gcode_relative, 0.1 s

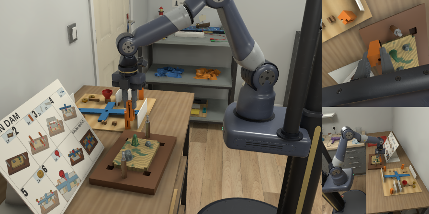R 513 217 997, -1 -1 -100, -100 9 1, 21. Base. Camera 161 1254 1492, 20 -89 -42, -97 -22 1

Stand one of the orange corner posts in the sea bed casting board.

G91 G1 X-0.3 Y6.2 Z-11.7 A0.0 B-0.1 C0.9 S0.0
